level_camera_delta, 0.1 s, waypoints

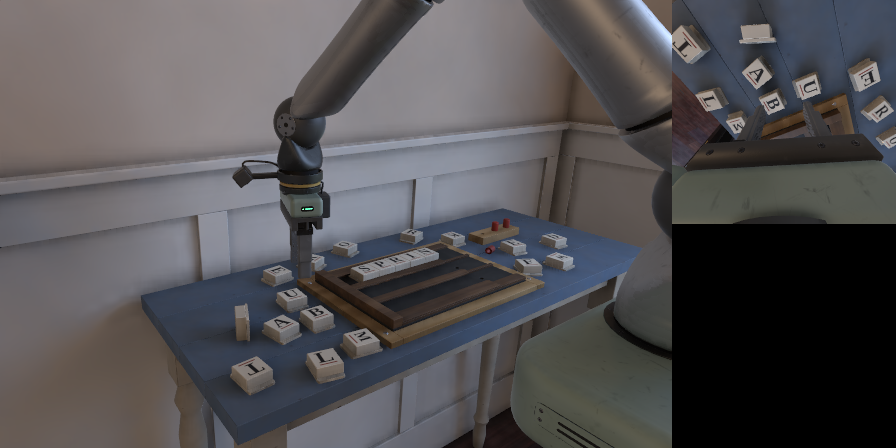R -53 312 747, 0 100 0, -25 0 97, 54. Base. Camera 1212, 0 31 95, 100 -1 0

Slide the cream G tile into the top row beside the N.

R478503490501562512500 B500500500
